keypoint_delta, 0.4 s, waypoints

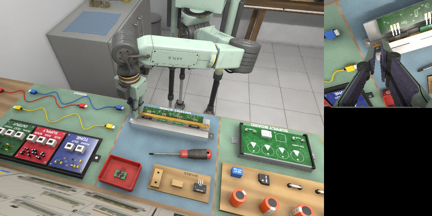R -98 546 467, 0 100 0, 84 0 -54, 8. Camera 622, -1 75 66, 100 1 0

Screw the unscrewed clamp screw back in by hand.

R498499502513500502488500498
